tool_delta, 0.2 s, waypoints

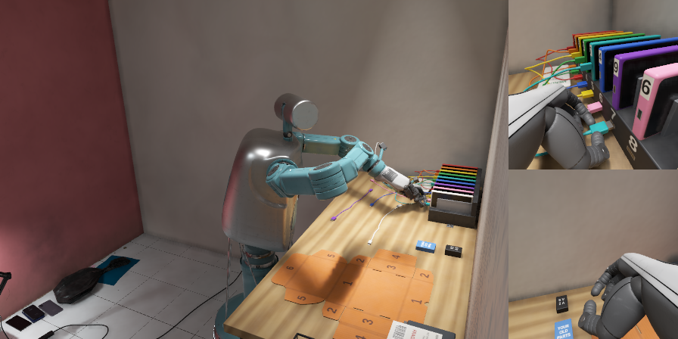R 501 586 1292, 56 79 26, 42 0 -91, 3, tips 18 34 106, 18 60 108, 6 44 74. L 709 790 1637, 54 79 -29, -50 2 -87, 5, tips 19 -32 107, 18 -60 108, 7 -44 67. Base. Camera 804, -2 34 94, 100 5 0

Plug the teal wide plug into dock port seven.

R500500500500500500501i500500500m500500500 L502500501500500500497t500498499i500503498m500500500 B500500500
